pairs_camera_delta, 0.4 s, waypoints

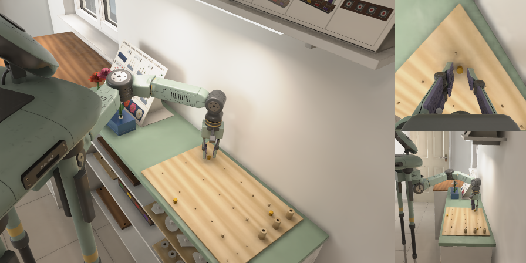R 51 88 1300, -7 80 59, 100 8 0, 28. Base. Camera 878, 7 -80 -59

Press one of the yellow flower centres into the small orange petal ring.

position x=+0 y=+5 z=+4 rotation rx=+0.0 ry=+0.0 rz=-0.1 | base forward=+0 left=+0 turn_left=+0.0
